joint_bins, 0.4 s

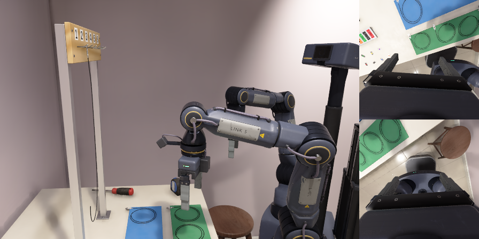R joints -42 17 14 79 -15 100 56, 309 5 1016, 0 0 -100, 0 -100 0, 110. L joints 12 2 2 72 -20 102 -15, 364 402 1015, 0 0 -100, 0 -100 0, 110. Torso joints 306. Camera 175 1049 1395, 32 -92 -24, -94 -34 1

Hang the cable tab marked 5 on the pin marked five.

128 128 129 125 128 131 128 255 128 129 128 124 128 131 128 255 157
